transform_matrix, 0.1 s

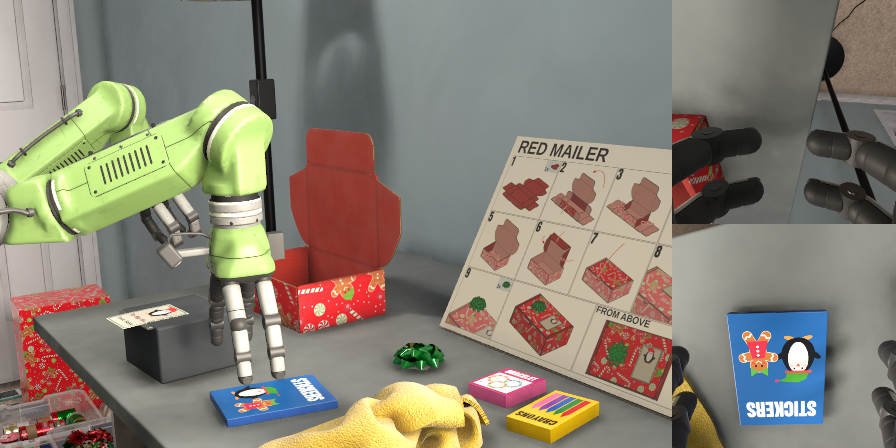R 417 -406 828, 0 0 -100, 20 98 0, 126, tips 18 -73 147, 18 73 147, -18 73 147, -18 -74 147. L 541 123 853, 36 2 -93, -5 100 0, 27, tips 18 21 130, 18 -22 130, -18 -21 131, -18 21 131. Base. Camera 7 -1347 1169, 49 85 -19, 86 -50 -5
right matrix: -0.981 0.195 -0.002 0.417 0.195 0.981 -0.004 -0.406 0.001 -0.004 -1.000 0.828; gripper: 0.126; thumb: 0.018 -0.073 0.147; index: 0.018 0.073 0.147; middle: -0.018 0.073 0.147; ring: -0.018 -0.074 0.147
left matrix: -0.931 -0.053 0.362 0.541 -0.050 0.999 0.019 0.123 -0.362 0.000 -0.932 0.853; gripper: 0.027; thumb: 0.018 0.021 0.130; index: 0.018 -0.022 0.130; middle: -0.018 -0.021 0.131; ring: -0.018 0.021 0.131
base: 0.000 0.000 0.000

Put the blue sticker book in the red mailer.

right matrix: -0.981 0.195 -0.002 0.420 0.195 0.981 -0.003 -0.407 0.001 -0.004 -1.000 0.825; gripper: 0.123; thumb: 0.018 -0.065 0.147; index: 0.018 0.069 0.147; middle: -0.018 0.069 0.147; ring: -0.018 -0.069 0.147
left matrix: -0.931 -0.053 0.362 0.541 -0.050 0.999 0.018 0.123 -0.363 -0.001 -0.932 0.853; middle: -0.018 -0.021 0.130; ring: -0.018 0.021 0.130
